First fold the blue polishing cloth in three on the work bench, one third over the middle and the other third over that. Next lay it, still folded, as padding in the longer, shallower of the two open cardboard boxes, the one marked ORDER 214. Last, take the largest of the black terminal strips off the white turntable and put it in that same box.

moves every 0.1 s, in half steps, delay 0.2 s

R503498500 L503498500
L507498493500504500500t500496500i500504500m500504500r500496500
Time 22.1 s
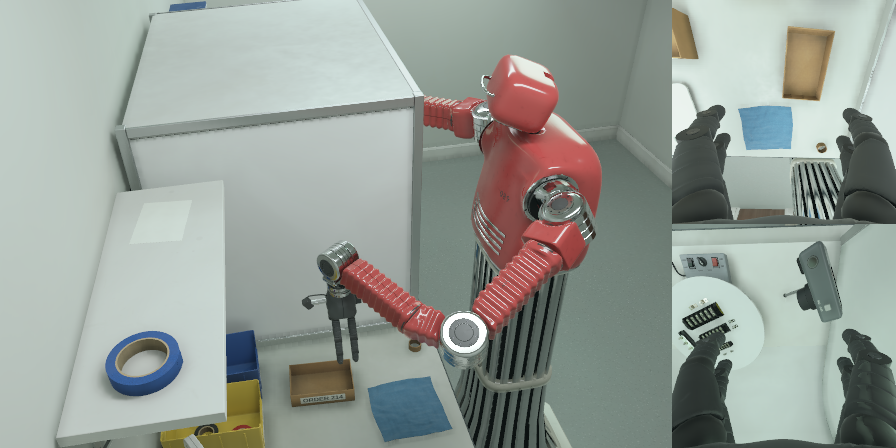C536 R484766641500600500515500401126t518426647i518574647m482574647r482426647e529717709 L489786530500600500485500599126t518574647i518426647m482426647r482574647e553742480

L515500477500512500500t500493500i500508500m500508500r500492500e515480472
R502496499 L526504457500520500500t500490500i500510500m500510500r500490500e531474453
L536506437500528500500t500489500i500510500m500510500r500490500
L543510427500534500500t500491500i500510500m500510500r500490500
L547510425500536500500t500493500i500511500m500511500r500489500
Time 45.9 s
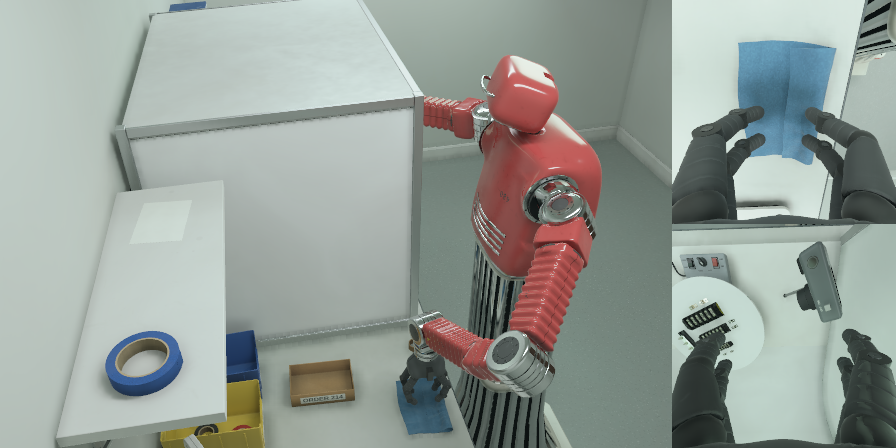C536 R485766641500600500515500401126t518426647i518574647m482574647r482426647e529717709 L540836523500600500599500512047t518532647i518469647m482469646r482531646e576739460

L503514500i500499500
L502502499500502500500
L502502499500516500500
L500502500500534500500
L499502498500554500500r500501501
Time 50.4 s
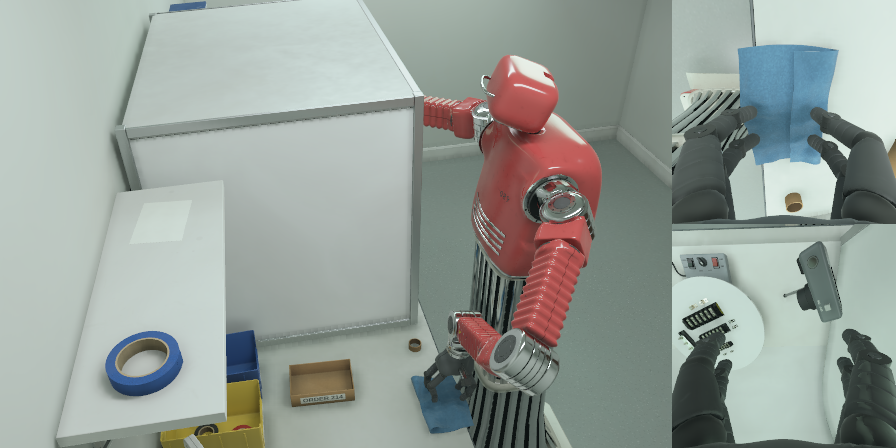C536 R484766641500600500515500401126t518426647i518574647m482574647r482426647e529717709 L556836525483598497403482485059t518537647i518462647m482463646r482538647e580736457

L537526508496500535500
L515540504498500521500
L503546500500500510500
L498540501499500506500
L492526499
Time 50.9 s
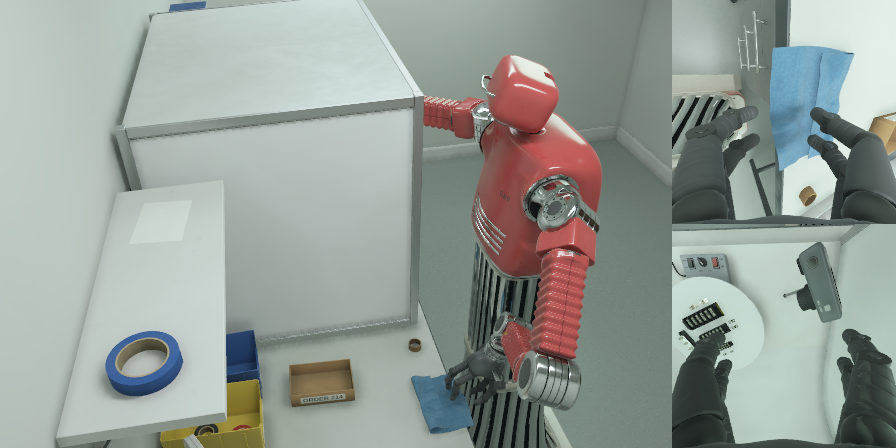C536 R485766641500600500515500401126t518426647i518574647m482574647r482426647e529717709 L566842527453588493413452486058t518537647i518463647m482463646r482537647e591750459

L483510497
L475500496
L473496497
L475498496
L478498496
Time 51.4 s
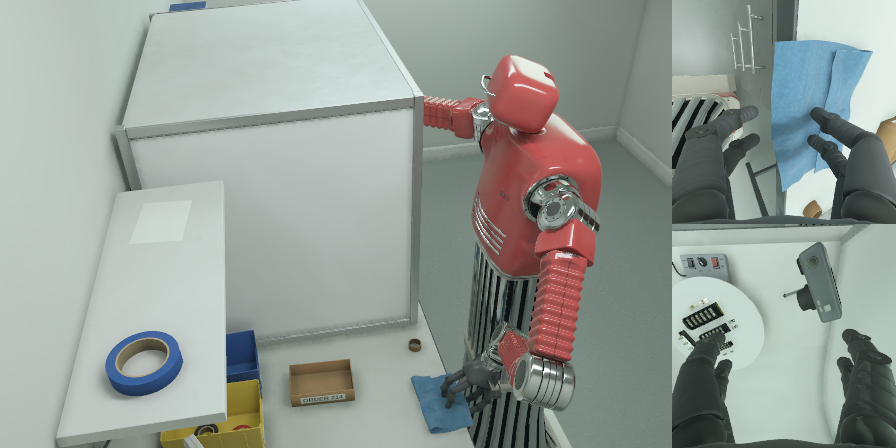C536 R485766641500600500515500401126t518426647i518574647m482574647r482426647e529717709 L563848527451587493414450487058t518537647i518463647m482463646r482537647e590753461

L486498498
hold
L499496498
hold
L500498500
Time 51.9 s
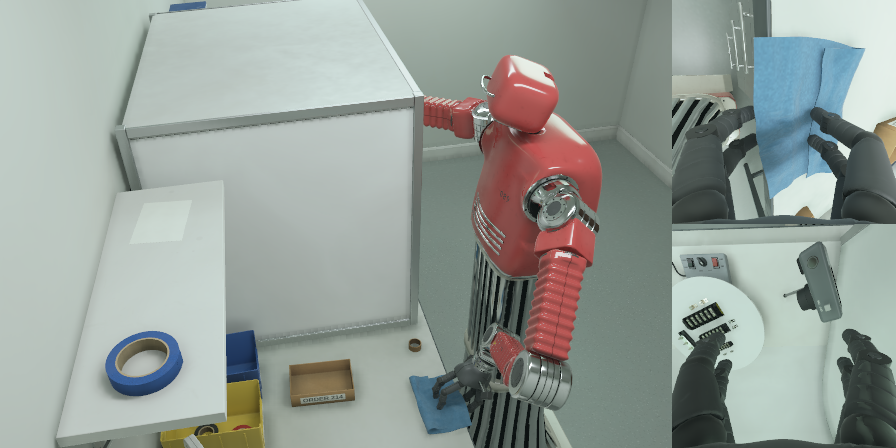C536 R485766641500600500515500401126t518426647i518574647m482574647r482426647e529717709 L558848526451587493414450487058t518537647i518463647m482463646r482537647e588752461

hold
L507498503
L514496505
L516498506
L514504505
L512504503500502500500e496506508
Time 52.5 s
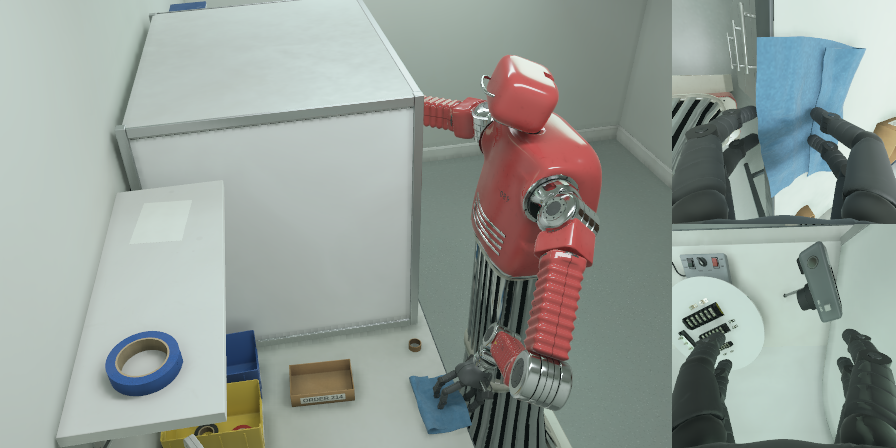C536 R485766641500600500515500401126t518426647i518574647m482574647r482426647e529717709 L559848526451587493414450487058t518537647i518463647m482463646r482537647e588753462

L512502503497504500500
L512500503497506500500r500499500
L512498503497506500500
L507494500r500498500
L500490497500500500500
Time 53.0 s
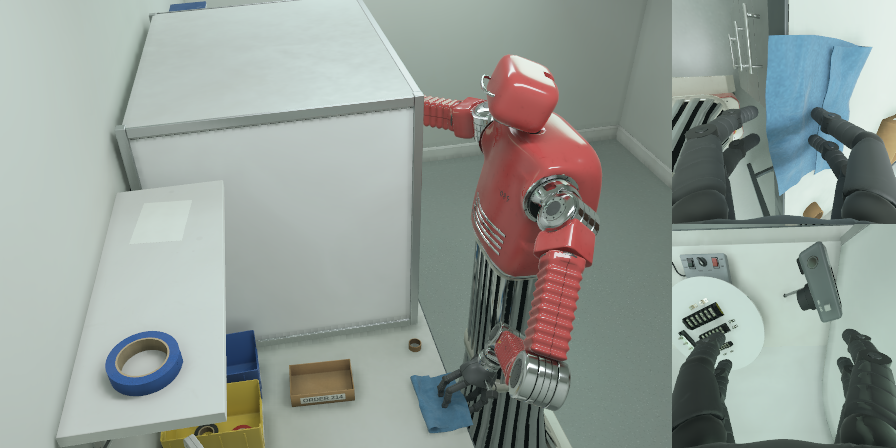C536 R485766641500600500515500401126t518426647i518574647m482574647r482426647e529717709 L562849527450587493414450489058t518538647i518463647m482463646r482539647e588754462

L491490494503496500500
L484494494503494500500
L479498495
L479502495503498500500
L485502496
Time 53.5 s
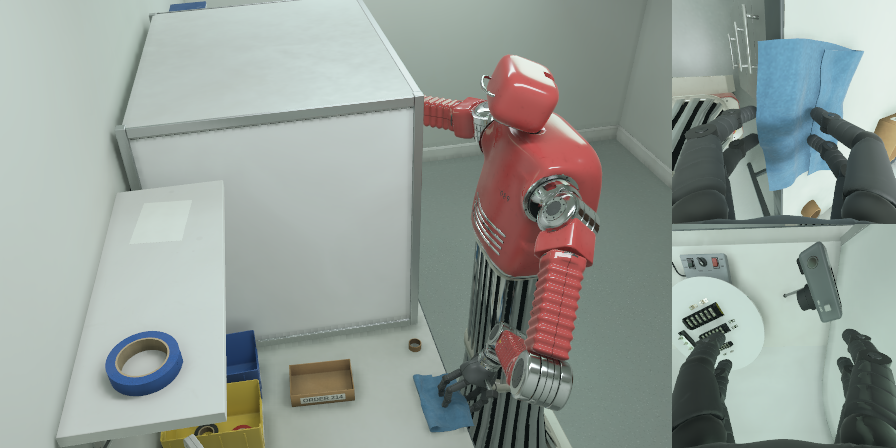C536 R485766641500600500515500401126t518426647i518574647m482574647r482426647e529717709 L561847527451587493414450488058t518537647i518463647m482463646r482537647e588753461

L493500497500498500500
hold
hold
hold
L503494500t500496500i500504500m500504500r500496500
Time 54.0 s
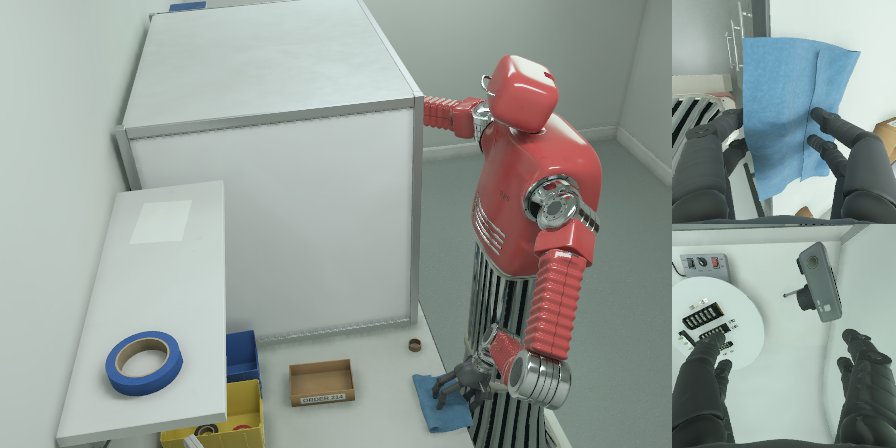C536 R485766641500600500515500401126t518426647i518574647m482574647r482426647e529717709 L558848526451587493414450486058t518537647i518463647m482463646r482537647e587752461

L506492501t500495500i500505500m500505500r500495500
L507492500t500495500i500505500r500495500
L507494500t500495500i500505500m500505500r500495500
L506492501t500495500i500505500m500505500r500494500
L506492501t500495500i500506500m500505500r500494500
